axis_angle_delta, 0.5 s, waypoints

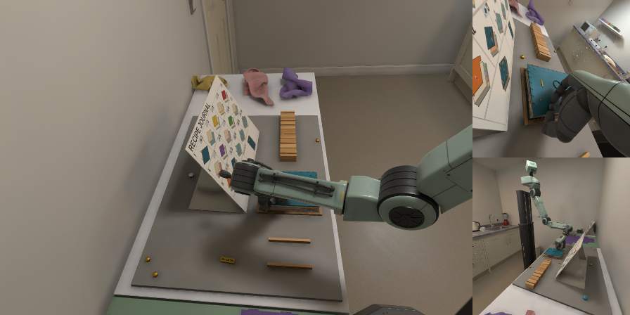R 523 -262 47, -2 -2 -100, -59 -81 3, 11, tips 22 35 129, 24 78 130, 8 52 87, -13 48 78. Base. Camera 499 372 817, 15 -73 -67, -99 -12 -8

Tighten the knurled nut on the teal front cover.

position: 0.0 -0.4 0.0; rotation: 0.00 -0.01 1.00 46.2; thumb: 0.0 0.0 0.0; index: 0.0 -0.1 -0.1; middle: 0.0 0.1 0.2; ring: 0.0 0.0 0.0
